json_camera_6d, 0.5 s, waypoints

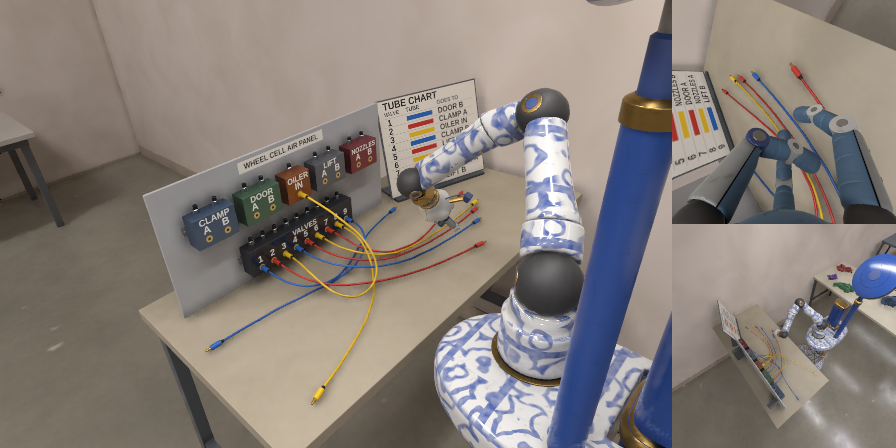R 323 -13 1307, 56 34 76, -46 89 -6, 31, tips 0 29 102, 18 11 146, -18 10 147. Base. Camera 814, -9 -85 -51
{"arm": {"position": [0.323, -0.013, 1.307], "rotation": [0.691, 0.317, -0.650, -0.460, 0.886, -0.056], "gripper": 0.031, "thumb": [0.000, 0.029, 0.102], "index": [0.018, 0.011, 0.146], "middle": [-0.018, 0.010, 0.147]}, "base": [0.000, 0.000, 0.000]}

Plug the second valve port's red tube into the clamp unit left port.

{"arm": {"position": [0.393, 0.048, 1.366], "rotation": [0.502, 0.412, -0.760, -0.539, 0.837, 0.098], "gripper": 0.031, "thumb": [0.000, 0.029, 0.102], "index": [0.018, 0.011, 0.146], "middle": [-0.019, 0.010, 0.147]}, "base": [0.000, 0.000, 0.000]}
